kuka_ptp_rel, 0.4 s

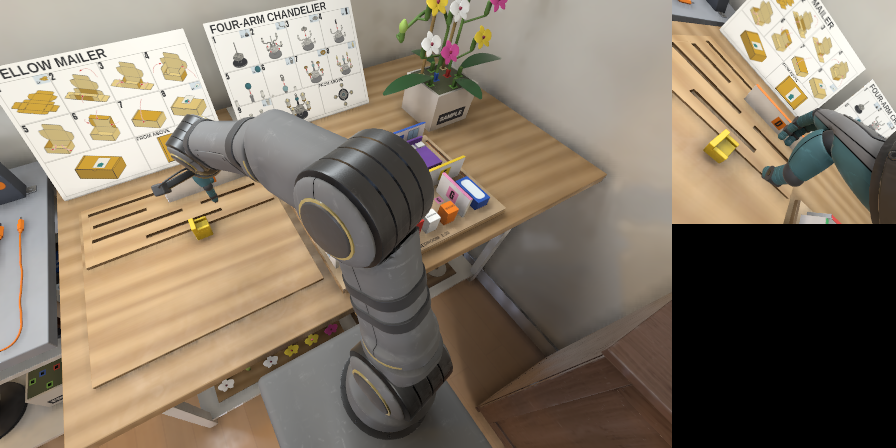R joints -13 12 6 104 -25 31 36, 527 134 125, 0 -1 -100, 100 1 0, 42, tips 12 12 104, 18 67 106, 4 67 105. Torso joints 450. Base. Camera 5 124 613, 53 -29 -80, -48 -88 0

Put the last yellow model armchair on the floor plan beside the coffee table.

PTP_REL {A1 -7.26, A2 5.92, A3 -2.75, A4 0.14, A5 -9.32, A6 -3.30, A7 13.47}
